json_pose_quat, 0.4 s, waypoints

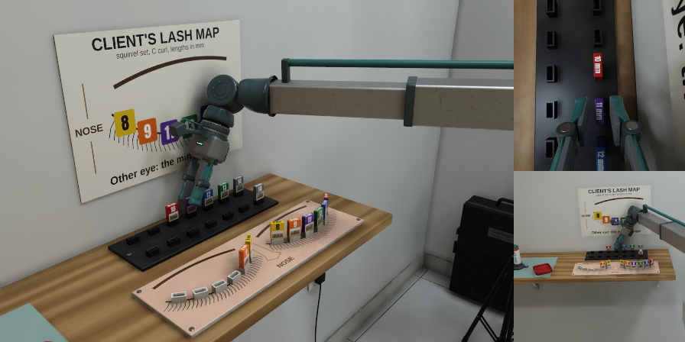R 926 493 49, 0 51 -86, 100 0 0, 22. Camera 215 1049 461, 63 -68 -37, -73 -68 -1
{"arm": {"position": [0.926, 0.493, 0.049], "rotation": [0.188, -0.681, -0.683, -0.186], "gripper": 0.022}}

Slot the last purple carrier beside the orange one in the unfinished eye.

{"arm": {"position": [0.925, 0.492, 0.045], "gripper": 0.000}}
